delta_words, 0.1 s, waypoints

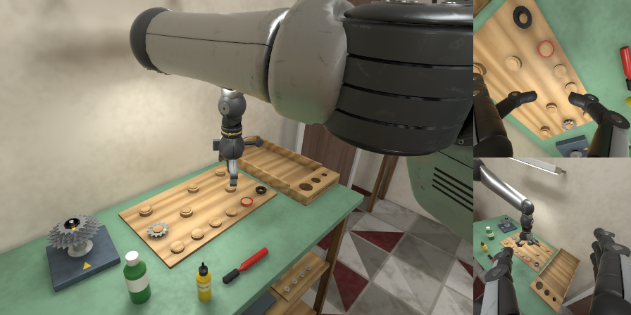R 353 66 750, -92 28 28, 19 -31 93, 126, tips 0 -75 145, 23 74 147, 0 74 147, -23 74 147. L -6 471 717, 0 100 0, 14 0 -99, 46, tips 0 34 130, 23 -102 129, 0 -30 130, -23 -102 129. Base. Camera 603, 1 49 87, 100 -2 0

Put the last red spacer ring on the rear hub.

R right 0 tipaway 0 L right 55 down 68 away 29 cw 6 open 1t500499498i500498499m500498500r500499499 B500500500
